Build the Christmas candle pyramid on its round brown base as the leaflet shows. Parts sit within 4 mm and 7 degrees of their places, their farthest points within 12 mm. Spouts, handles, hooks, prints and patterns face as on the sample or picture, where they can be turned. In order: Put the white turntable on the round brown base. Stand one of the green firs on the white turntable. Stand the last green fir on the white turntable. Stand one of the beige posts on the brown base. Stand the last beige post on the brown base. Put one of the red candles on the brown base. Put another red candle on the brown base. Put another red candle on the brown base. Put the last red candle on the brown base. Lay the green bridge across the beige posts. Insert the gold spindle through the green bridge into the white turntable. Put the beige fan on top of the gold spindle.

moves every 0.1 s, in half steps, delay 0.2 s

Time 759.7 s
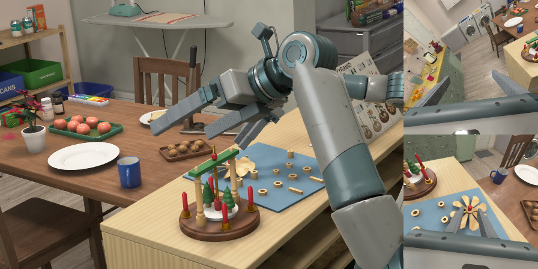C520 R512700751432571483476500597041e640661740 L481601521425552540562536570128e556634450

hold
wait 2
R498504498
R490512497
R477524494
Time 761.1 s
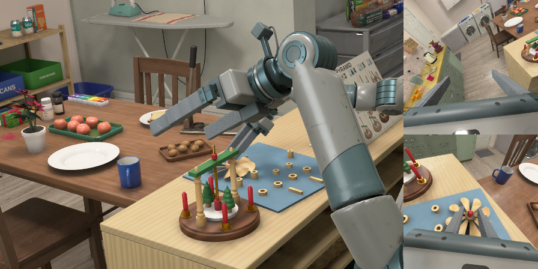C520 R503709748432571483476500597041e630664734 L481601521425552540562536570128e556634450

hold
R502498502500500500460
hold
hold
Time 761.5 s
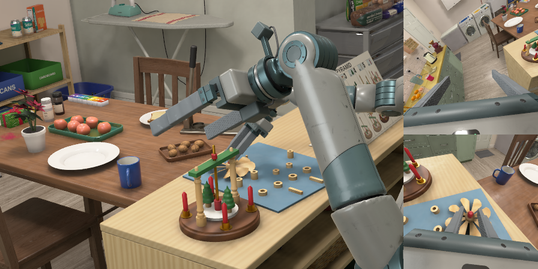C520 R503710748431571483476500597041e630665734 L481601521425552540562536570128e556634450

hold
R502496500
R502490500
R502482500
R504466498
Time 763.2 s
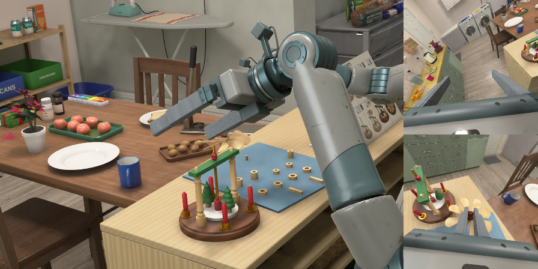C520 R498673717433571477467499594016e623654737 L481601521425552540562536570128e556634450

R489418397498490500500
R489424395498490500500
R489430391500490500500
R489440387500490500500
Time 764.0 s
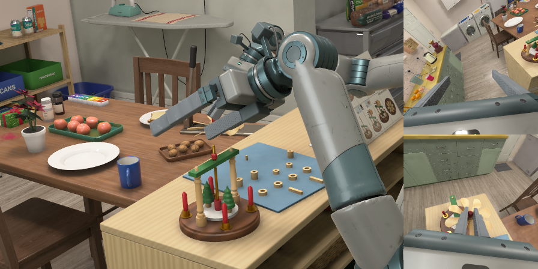C520 R492650679437571469456500590016e603644729 L481601521425552540562536570128e556634450

R495506442500494502500
R499514468
R501514484
R503510494
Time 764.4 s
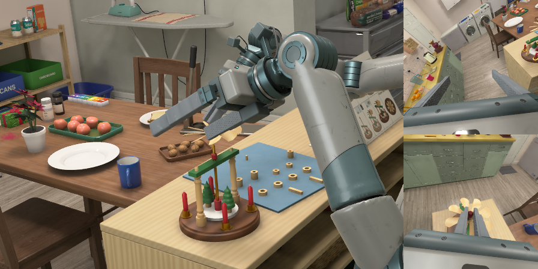C520 R491651667438571467453500588016e598645724 L481601521425552540562536570128e556634450

hold
hold
hold
hold
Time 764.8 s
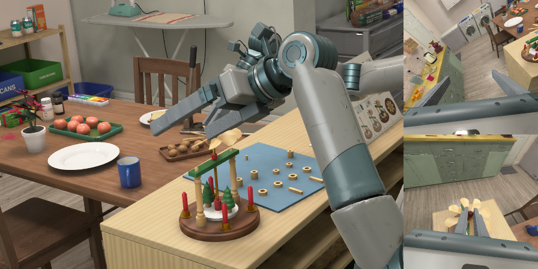C520 R491652666438571467453500588016e598646724 L481601521425552540562536570128e556634450

hold
R504498504
hold
hold
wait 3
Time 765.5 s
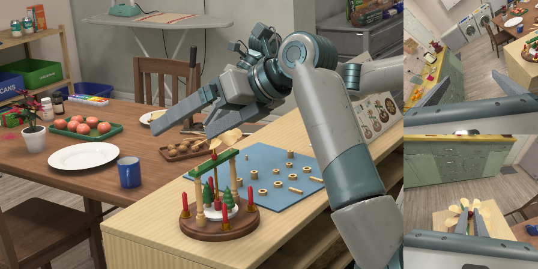C520 R491652666438571467453500588016e598646724 L481601521425552540562536570128e556634450

hold
R502502502
R504510502500498500500
R504516502
R504518502
R502518502
R502516502
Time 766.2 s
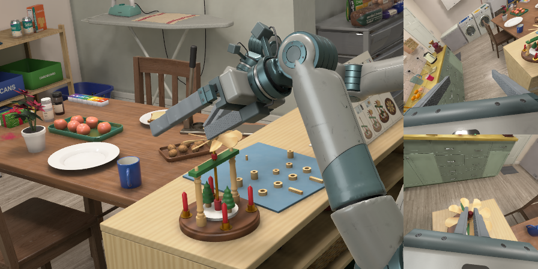C520 R491655667438571466452500588016e599648724 L481601521425552540562536570128e556634450

hold
hold
hold
R502514500
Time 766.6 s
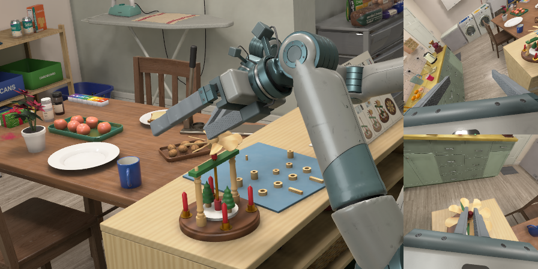C520 R491656667438570466452500588016e599649724 L481601521425552540562536570128e556634450

R502520500
R502528500
R502532502
R502534502
R502532502
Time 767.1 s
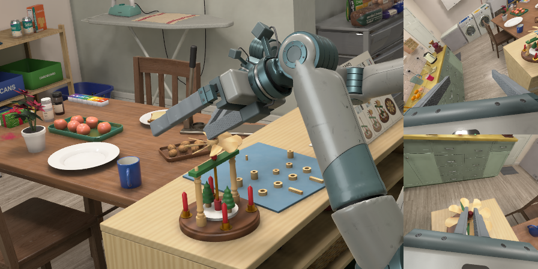C520 R491658667437570466452499588016e600650724 L481601521425552540562536570128e556634450

hold
R504522500
hold
hold
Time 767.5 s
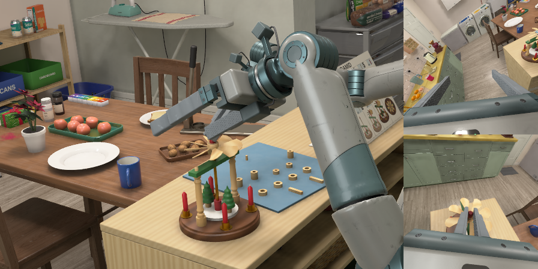C520 R491660667437569466452499588016e601652724 L481601521424552540562536570128e556634450

R502510500
R502502500502500496521
R502500500
R502496500
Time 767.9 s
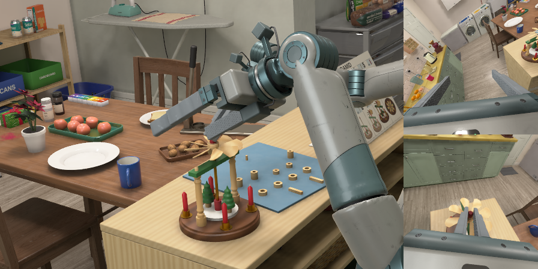C520 R491660667437570466452499588016e601652724 L481601521425552540562536570128e556634450

hold
hold
hold
hold
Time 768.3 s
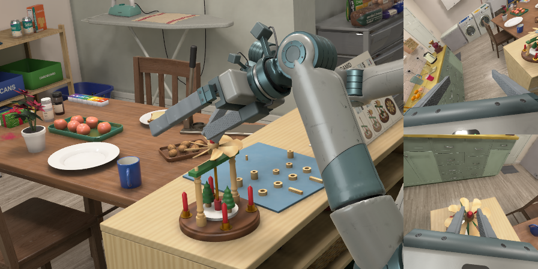C520 R491660667438571466452499588037e600651724 L481601521425552540562536570128e556634450

hold
hold
R506494501
R512488505500500500505
R523476512
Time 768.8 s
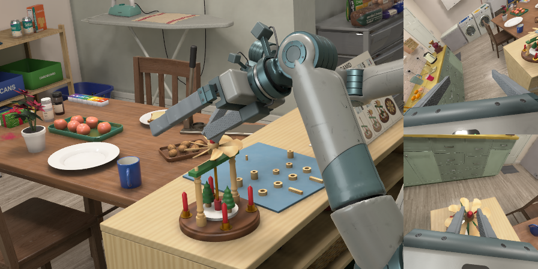C520 R491660667438571466452499588037e600651724 L481601521425552540562536570128e556634450

R536466519500500500524
R553454530e526486528
R567446539498500500521e537484535
R578444544
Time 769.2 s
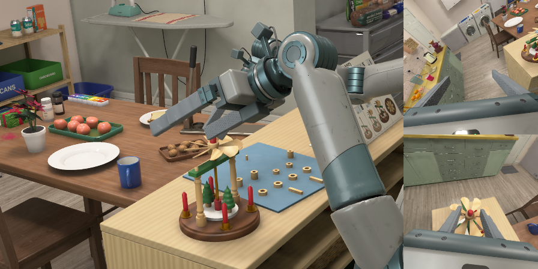C520 R494657668438571466452499588063e602649726 L481601521425552540562536570128e556634450

R582448545500500500506
R574458540
R561466533
R542478523
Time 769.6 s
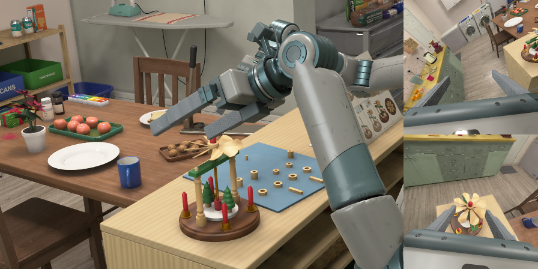C520 R508647676438571466452499588090e612645735 L481601521425552540562536570128e556634450

R525486514
R514492505
hold
hold
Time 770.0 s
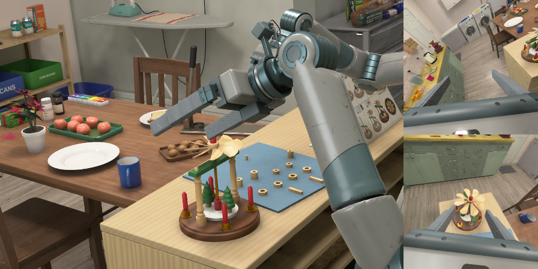C520 R514643680438571467452499588090e616644738 L481601521425552540562536570128e556634450

hold
hold
hold
R502498502
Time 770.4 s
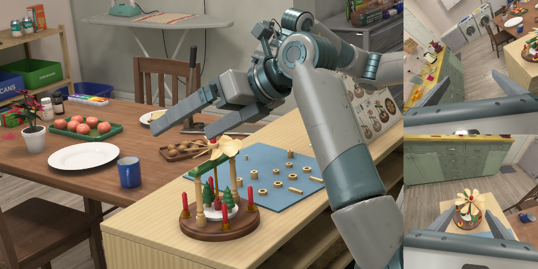C520 R515643680438571466452500588090e616644738 L481601521425552540562536570128e556634450

hold
hold
hold
hold
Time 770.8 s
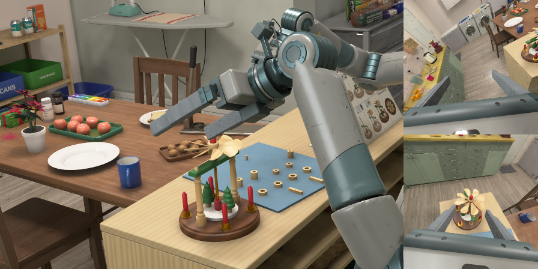C520 R515643680438571466452500588090e616644738 L481601521425552540562536570128e556634450

done
